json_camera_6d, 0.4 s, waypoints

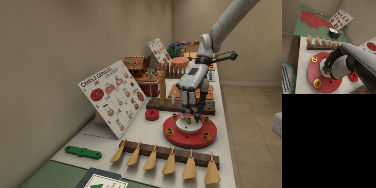R 241 70 715, 18 94 30, -82 31 -48, 6, tips 21 52 176, 34 80 178, 9 78 178, -14 61 80, -31 59 73. Base. Camera 485, -10 -91 -41
{"arm": {"position": [0.241, 0.070, 0.715], "rotation": [0.539, 0.158, -0.827, -0.823, 0.309, -0.477], "gripper": 0.006, "thumb": [0.021, 0.052, 0.176], "index": [0.034, 0.080, 0.178], "middle": [0.009, 0.078, 0.178], "ring": [-0.014, 0.061, 0.080], "little": [-0.031, 0.059, 0.073]}, "base": [0.000, 0.000, 0.000]}

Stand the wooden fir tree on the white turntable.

{"arm": {"position": [0.241, 0.076, 0.718], "rotation": [0.540, 0.158, -0.827, -0.823, 0.306, -0.478], "gripper": 0.000, "thumb": [0.022, 0.058, 0.174], "index": [0.033, 0.076, 0.177], "middle": [0.008, 0.075, 0.176], "ring": [-0.015, 0.061, 0.080], "little": [-0.030, 0.059, 0.073]}, "base": [0.000, 0.000, 0.000]}
